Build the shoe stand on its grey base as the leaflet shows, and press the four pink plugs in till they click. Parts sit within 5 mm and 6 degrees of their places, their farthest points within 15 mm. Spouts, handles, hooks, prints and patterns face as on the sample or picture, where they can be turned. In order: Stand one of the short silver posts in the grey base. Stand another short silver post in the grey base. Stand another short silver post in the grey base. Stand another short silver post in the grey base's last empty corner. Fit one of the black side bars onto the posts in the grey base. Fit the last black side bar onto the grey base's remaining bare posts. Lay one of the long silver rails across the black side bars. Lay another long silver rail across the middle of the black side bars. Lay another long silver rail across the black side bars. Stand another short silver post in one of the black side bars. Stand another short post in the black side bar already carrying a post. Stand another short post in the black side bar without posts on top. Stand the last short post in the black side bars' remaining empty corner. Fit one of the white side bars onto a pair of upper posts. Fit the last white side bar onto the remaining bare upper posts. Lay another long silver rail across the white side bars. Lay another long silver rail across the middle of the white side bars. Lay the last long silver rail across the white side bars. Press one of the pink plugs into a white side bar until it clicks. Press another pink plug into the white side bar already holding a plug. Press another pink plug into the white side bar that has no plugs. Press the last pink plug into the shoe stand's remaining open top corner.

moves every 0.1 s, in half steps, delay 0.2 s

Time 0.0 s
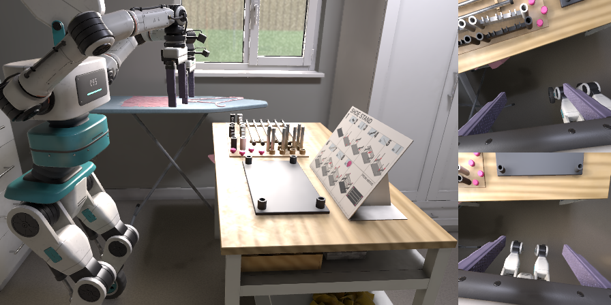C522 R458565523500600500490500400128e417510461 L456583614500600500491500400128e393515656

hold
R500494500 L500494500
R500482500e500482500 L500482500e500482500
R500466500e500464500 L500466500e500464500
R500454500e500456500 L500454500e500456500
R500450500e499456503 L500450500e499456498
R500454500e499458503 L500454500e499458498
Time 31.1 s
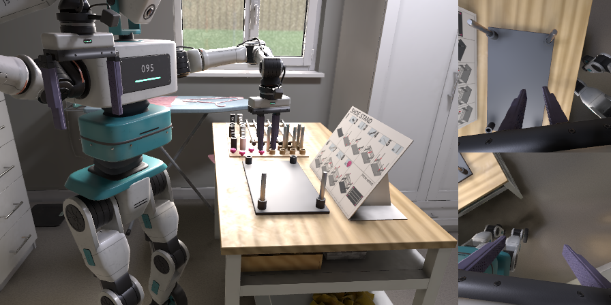C522 R427552420500600500446500416128e367514386 L534601516500600499406500465036e522529594

L515502604502484499500
L515502606503484501500
L515504606503484501500
L515504606502484499500
L515502604502484499500
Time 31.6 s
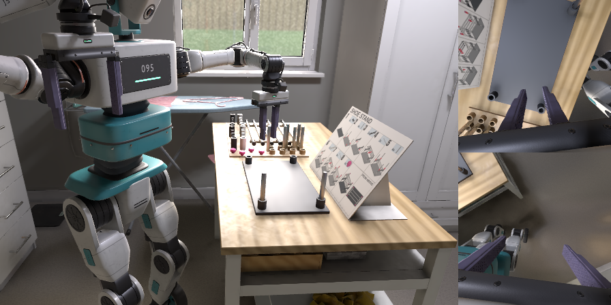C522 R427552420500600500446500416128e367514386 L539601546500600499413499451036e505535616

L515502604503484501500
L515502606500482500500e436526535
L515502606500482500500e439528531
L515504604502484499500
L516504602502484499500
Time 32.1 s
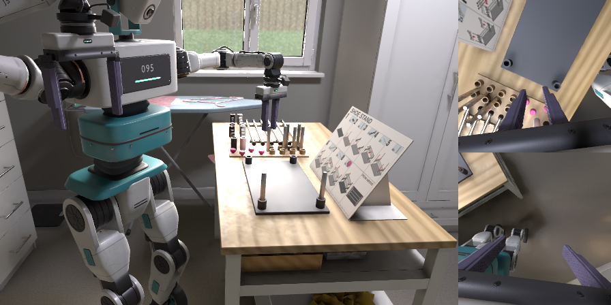C522 R427552420500600500446500416128e367514386 L543602576500600499422499437036e487542628

L513502596503484501500
L511502580503488501500
L509500555502492499500
L505500528
L501500508
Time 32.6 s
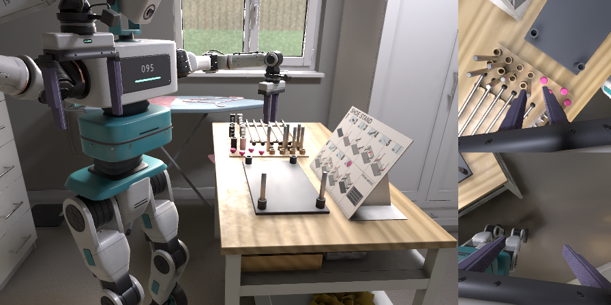C522 R427552420500600500446500416128e367514386 L546603601499600499431499427036e478544632

hold
hold
L500518500e498506501
L500538500e496506502
L500550500e496502502
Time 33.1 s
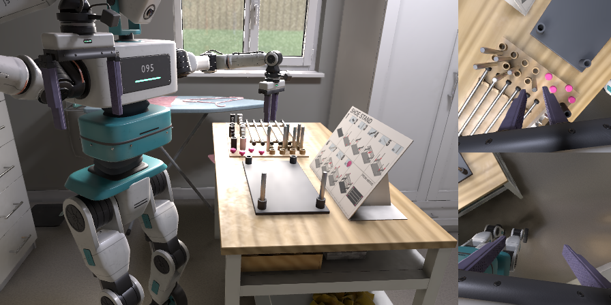C522 R427552420500600500446500416128e367514386 L547603603500600500432500427036e478544632

L500554500e497504499
L500546500e502500499
L502534499e500500500
L500518500e500502500
hold
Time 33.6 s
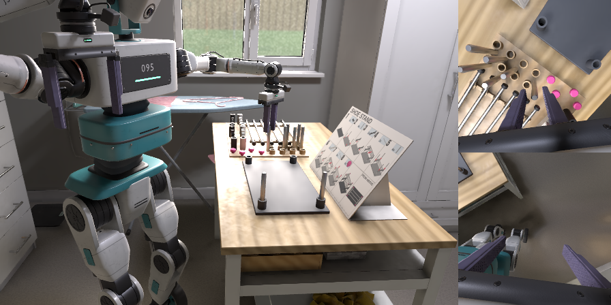C522 R427552420500600500446500416128e367514386 L547617603499600500432500427036e478545632

hold
L500498500499500498464
L500500500
L500502500
hold
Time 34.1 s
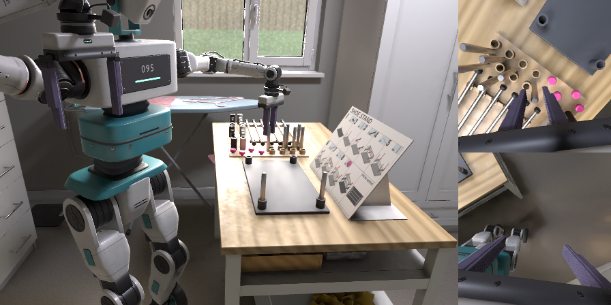C522 R427552420500600500446500416128e367514386 L547618603500600500432500427036e477545632

hold
hold
hold
hold
L500476500
L501452497
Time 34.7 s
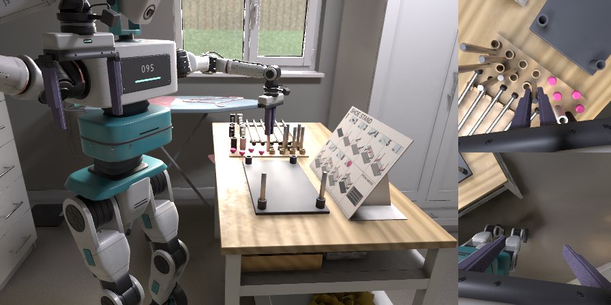C522 R427552420500600500446500416128e367514386 L547618603501600500432500427014e477545632

L510436483
L522434465
L537452442501500502500
L549476424
L553492418
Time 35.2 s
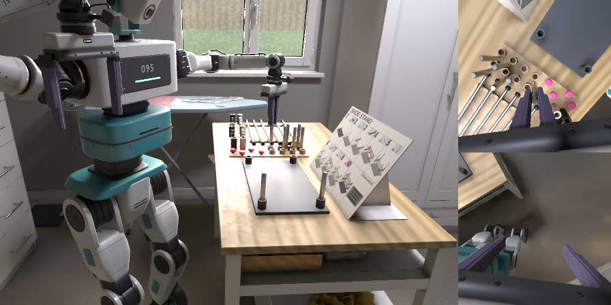C522 R427552420500600500446500416128e367514386 L551603595500600500432500426014e485542629

L553500418
L552504420
L547506425
L538506439
L526506459
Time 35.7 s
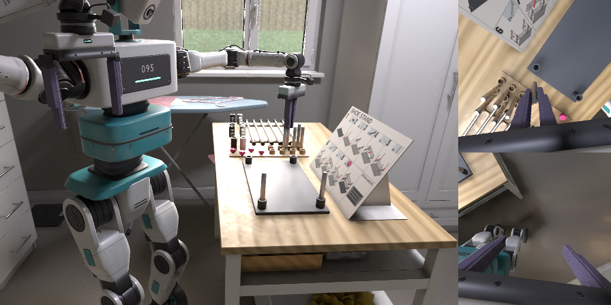C522 R427552420500600500446500416128e367514386 L566603573499600500432500426014e505536616

L515502479
hold
hold
hold
hold
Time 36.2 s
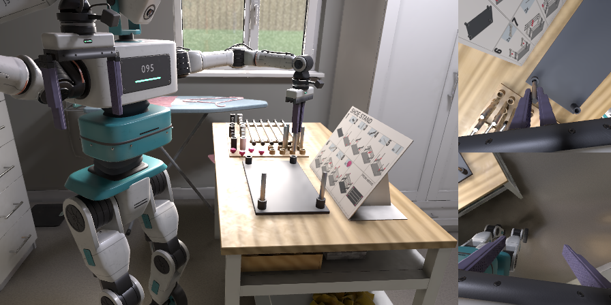C522 R427552420500600500446500416128e367514386 L569604567500600500432500426014e509535612

hold
hold
L499500503
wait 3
L499516498e500494496
L499532498
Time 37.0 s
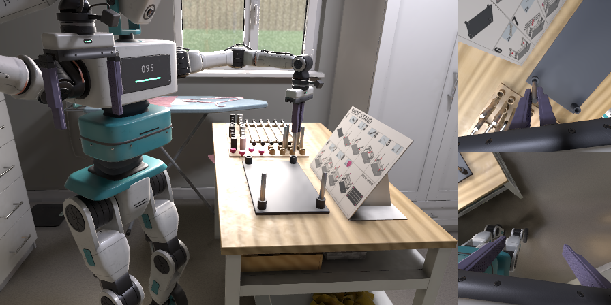C522 R427552420500600500446500416128e367514386 L569604568500600500432500426014e509535612

L501534497
L500530500
L501526502
L499528503503500501500
L497536503
